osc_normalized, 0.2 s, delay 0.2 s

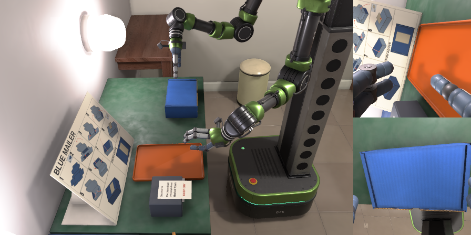R 555 -15 184, 4 17 -98, -9 -98 -17, 126, tips 0 -75 146, 12 74 147, -12 74 147. L 528 411 113, 91 -20 -37, -39 -12 -91, 44, tips 0 31 145, 12 -30 147, -12 -30 147. Base. Camera 591 1269 953, -1 -77 -64, -100 6 -5

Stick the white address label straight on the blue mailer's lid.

[0.000, 0.000, 0.000, 0.000, 0.000, 0.000, -1.00, 0.000, 0.000, 0.000, 0.000, 0.000, 0.000, 0.000, 0.000, 0.000, -0.046, 0.384, -0.032, 0.084, -0.011, 0.033, 0.29, 0.000, 0.000, 0.000, 0.000, 0.000, 0.000, 0.000, 0.000, 0.000, 0.000, 0.000, 0.000]
